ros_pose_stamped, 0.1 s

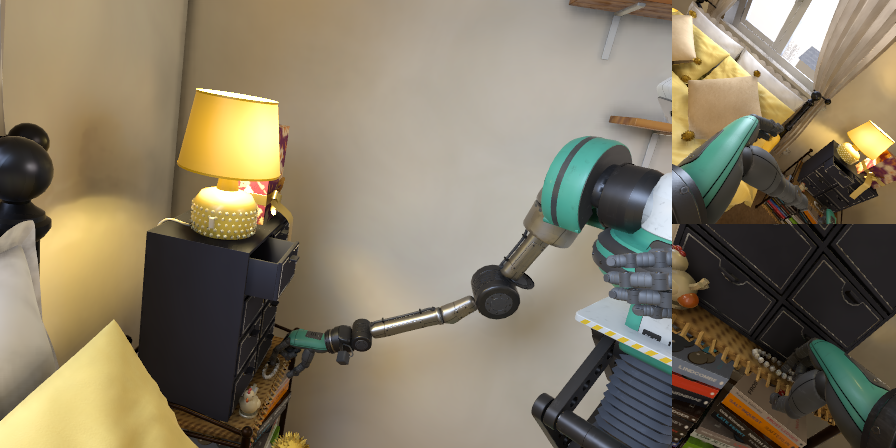R 383 -646 4, 30 -32 -90, 62 -65 44, 21, tips 15 21 124, 15 72 125, 6 43 74, -10 41 66, -21 39 60. L 421 58 570, 4 -94 -33, -100 -5 2, 96, tips 15 12 123, 21 -106 124, 4 -106 125, -13 -107 122, -28 -104 102. Camera 1033 268 701, -61 -75 -26, -79 59 17
right_pose: {position: {x: 0.3834, y: -0.6463, z: 0.0039}, orientation: {x: 0.904, y: 0.365, z: 0.084, w: 0.208}}
right_gripper: {position: 0.0213}
right_thumb: {thumb_x: 0.0152, thumb_y: 0.0214, thumb_z: 0.1243}
right_index: {index_x: 0.0150, index_y: 0.0722, index_z: 0.1252}
right_middle: {middle_x: 0.0061, middle_y: 0.0433, middle_z: 0.0743}
right_ring: {ring_x: -0.0097, ring_y: 0.0405, ring_z: 0.0664}
right_little: {little_x: -0.0214, little_y: 0.0390, little_z: 0.0600}
left_pose: {position: {x: 0.4214, y: 0.0579, z: 0.5697}, orientation: {x: 0.596, y: -0.555, z: 0.415, w: 0.406}}
left_gripper: {position: 0.0960}
left_thumb: {thumb_x: 0.0151, thumb_y: 0.0120, thumb_z: 0.1231}
left_index: {index_x: 0.0211, index_y: -0.1056, index_z: 0.1242}
left_middle: {middle_x: 0.0040, middle_y: -0.1062, middle_z: 0.1253}
left_ring: {ring_x: -0.0126, ring_y: -0.1069, ring_z: 0.1215}
left_little: {little_x: -0.0281, little_y: -0.1044, little_z: 0.1022}

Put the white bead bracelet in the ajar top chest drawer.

right_pose: {position: {x: 0.3835, y: -0.6466, z: 0.0034}, orientation: {x: 0.904, y: 0.365, z: 0.084, w: 0.209}}
right_gripper: {position: 0.0212}
right_thumb: {thumb_x: 0.0153, thumb_y: 0.0218, thumb_z: 0.1242}
right_index: {index_x: 0.0147, index_y: 0.0720, index_z: 0.1251}
right_middle: {middle_x: 0.0068, middle_y: 0.0434, middle_z: 0.0740}
right_ring: {ring_x: -0.0097, ring_y: 0.0406, ring_z: 0.0663}
right_little: {little_x: -0.0212, little_y: 0.0390, little_z: 0.0601}
left_pose: {position: {x: 0.4210, y: 0.0581, z: 0.5699}, orientation: {x: 0.596, y: -0.555, z: 0.415, w: 0.406}}
